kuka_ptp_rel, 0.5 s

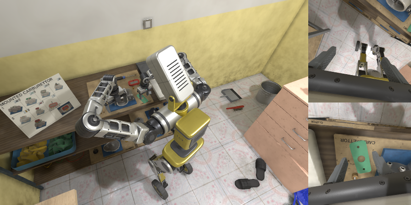R joints 101 23 -112 99 -87 69 -106, 447 -61 67, 9 3 -100, 0 100 3, 60. L joints -20 133 42 119 132 -83 49, 336 223 277, 0 0 -100, 0 -100 0, 110. Torso joints 421. Base. Camera -302 458 1057, 50 -41 -76, -65 -76 -1

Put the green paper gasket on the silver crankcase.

R: PTP_REL {A1 -3.78, A2 -0.63, A3 -1.84, A4 -1.38, A5 -3.90, A6 -3.51, A7 0.66}
